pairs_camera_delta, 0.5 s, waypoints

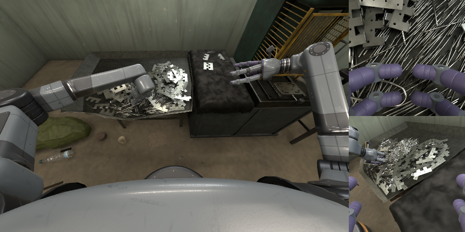R 329 -231 626, -83 -4 56, 49 -53 69, 151, tips 22 -87 176, 22 87 176, -22 87 176, -22 -87 176. L -253 -131 827, -40 9 91, 73 -57 38, 13, tips 22 16 155, 22 -16 155, -22 -16 156, -22 16 156. Camera 637, 0 -56 -83

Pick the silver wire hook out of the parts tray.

L: position x=+0 y=-9 z=-13 rotation rx=-3.4 ry=+3.6 rz=+6.3 grip=+1 thumb thumb_x=+0 thumb_y=+0 thumb_z=+1 index index_x=+0 index_y=-1 index_z=+0 middle middle_x=+0 middle_y=-1 middle_z=+0 ring ring_x=+0 ring_y=+0 ring_z=+0
